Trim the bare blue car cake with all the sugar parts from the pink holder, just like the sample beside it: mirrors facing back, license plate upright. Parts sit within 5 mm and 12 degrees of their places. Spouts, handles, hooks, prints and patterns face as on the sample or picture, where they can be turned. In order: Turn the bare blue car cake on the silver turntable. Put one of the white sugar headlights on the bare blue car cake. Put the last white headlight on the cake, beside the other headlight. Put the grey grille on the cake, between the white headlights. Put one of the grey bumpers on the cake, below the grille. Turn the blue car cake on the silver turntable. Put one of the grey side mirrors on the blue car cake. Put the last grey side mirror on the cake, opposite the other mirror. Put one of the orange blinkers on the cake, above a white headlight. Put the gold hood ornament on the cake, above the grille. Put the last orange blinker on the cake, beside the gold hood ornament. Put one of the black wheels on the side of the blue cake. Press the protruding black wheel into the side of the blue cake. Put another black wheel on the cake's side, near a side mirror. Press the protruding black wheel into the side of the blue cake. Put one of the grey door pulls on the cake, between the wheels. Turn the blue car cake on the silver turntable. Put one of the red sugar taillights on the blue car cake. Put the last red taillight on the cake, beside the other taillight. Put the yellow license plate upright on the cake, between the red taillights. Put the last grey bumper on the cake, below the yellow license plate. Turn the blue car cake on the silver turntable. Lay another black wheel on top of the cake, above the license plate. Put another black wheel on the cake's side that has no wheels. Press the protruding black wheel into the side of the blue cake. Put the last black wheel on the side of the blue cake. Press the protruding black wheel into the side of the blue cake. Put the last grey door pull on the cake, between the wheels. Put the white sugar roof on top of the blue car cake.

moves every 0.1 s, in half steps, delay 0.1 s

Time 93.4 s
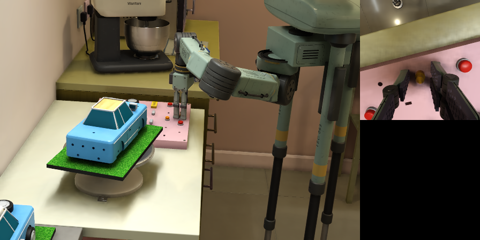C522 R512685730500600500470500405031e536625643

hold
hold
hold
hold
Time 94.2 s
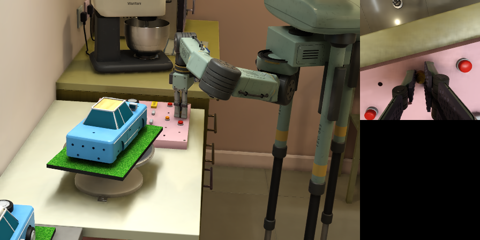C522 R512685730500600500470500405013e536625643

R498476500
R497462493
R493448484
R482440466
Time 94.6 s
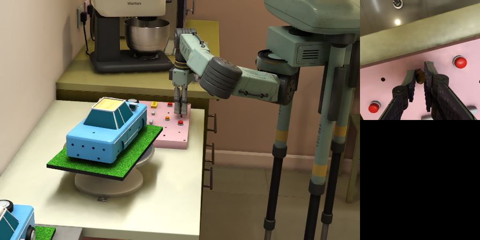C522 R512679729500600500470500405012e538623642

R468440441498498500500
R457442423e546498472
R454446416e546500474
R454450416e539504477
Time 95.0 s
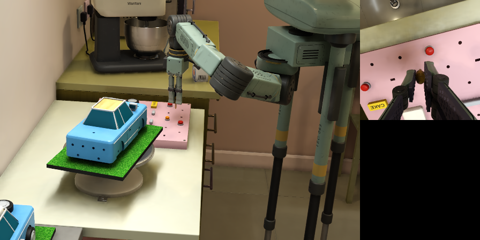C522 R504666716500600500471500404012e547623637

R453452414e532504481
R453454414498498500500e536480490
R453454414e539464497
R453452414498498502500e527474499
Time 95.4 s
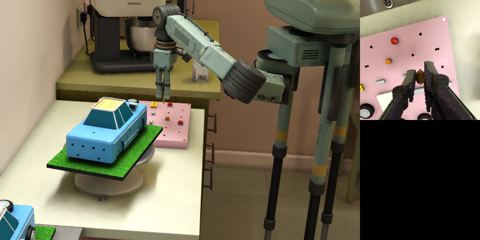C522 R494655697501600500472501404012e555620634

R453452412e512488500
R451454412e502492502
R453456414498498502500e495492505
R451456412e490488510
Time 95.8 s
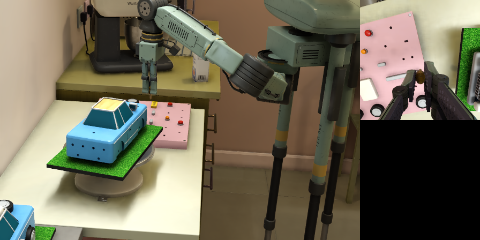C522 R484645677500600500472500404012e556618635

R449460411e483486513
R449466411498498500500e479488516
R451472414e476486518
R460488430e481490515
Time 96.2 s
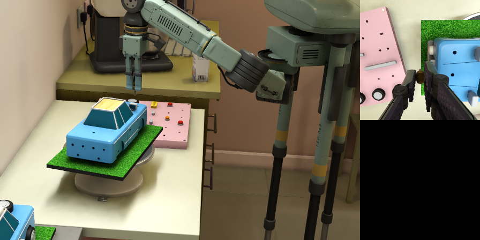C522 R474636658501600501474501404012e551615638

R475506457
R486514479
R493510493
hold
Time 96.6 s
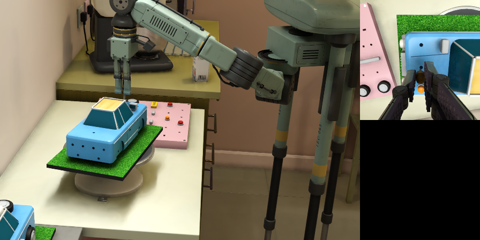C522 R469637649500600500474500404012e549616639

R500500500
hold
R500504500
R500510500
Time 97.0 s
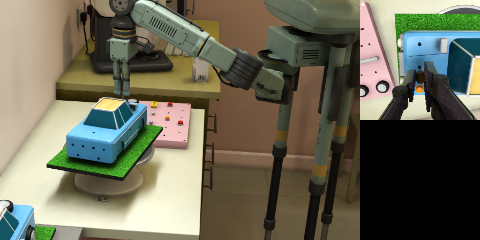C522 R469637649500600499474500404012e550616639

R500516500502498500500
R500516500
R500516500
R500516502
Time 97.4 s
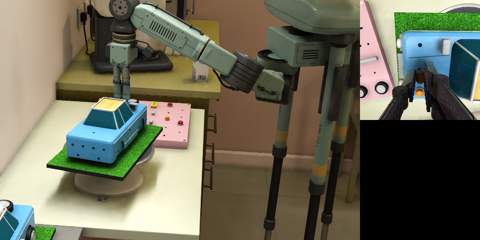C522 R469641649500600500475500403012e550618637

R500520500
R500520500
R500520500
R500518500
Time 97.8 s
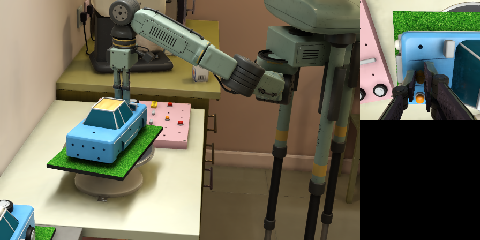C522 R469645649500600500475500403012e551620636

R500512500
Re504498499
hold
hold
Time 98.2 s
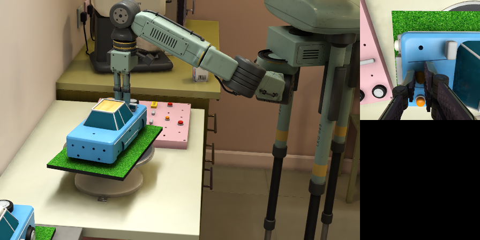C522 R470645649500600500475500403012e551620636

hold
R498504500
R498502498500500500510
R498502498500500500508
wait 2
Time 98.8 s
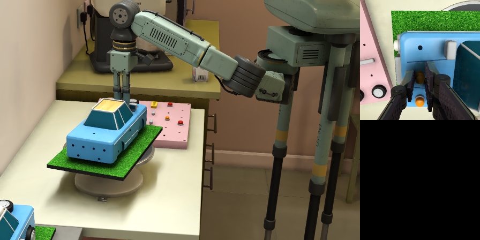C522 R469645649500600500475500403020e551620636

R498498500
R498486500
R501470504500500500509
R509452520
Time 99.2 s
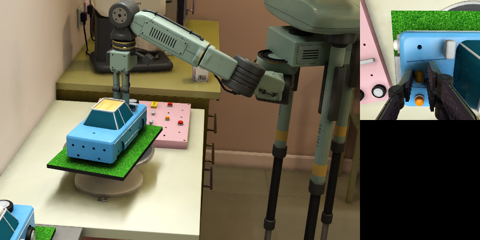C522 R469643649500600500475500403021e551619637

R517452540500502500500
R527486564e514486501
R534530580e523504488
R539550587500502500500
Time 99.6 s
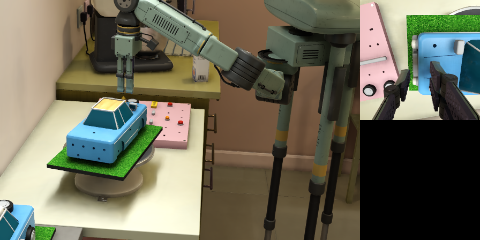C522 R475639662500600500474500403029e553616637

R539552588
R537550588
R539550588e499512496
R539550588502502498500e496506499
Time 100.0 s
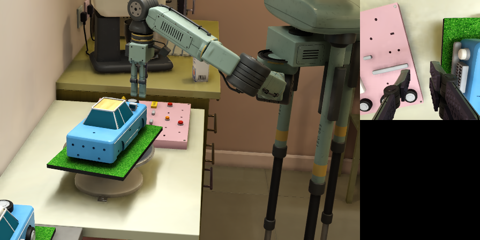C522 R483650682499600499473499404029e554619635

R538550590e489506502
R539548588e483506505
R540548591502502500500e476504510
R539548588e471500515
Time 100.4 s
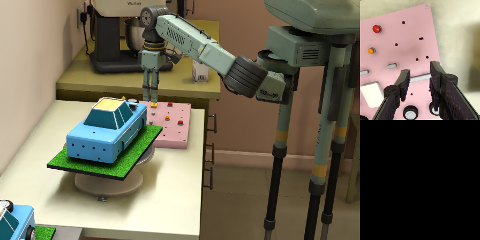C522 R490660699499600499472499404029e551620636

R537550588502502498500e464500520
R533556583
R533562577
R521564551502502500500
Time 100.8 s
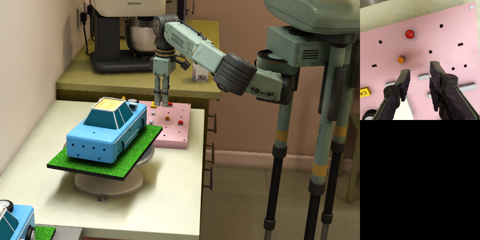C522 R498672718500600500471500404029e542620641

R510560522
R503550507e492516499
R500534500
R500516498500500500500
